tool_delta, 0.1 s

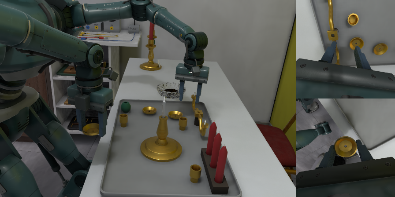R -138 397 664, 1 100 0, 92 -1 -40, 54. L 165 415 932, -1 100 1, -96 -1 28, 48. Base. Camera 519, 1 41 91, 100 -4 0

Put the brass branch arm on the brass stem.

R498500500500499500494 L507474516501500482500 B500500500
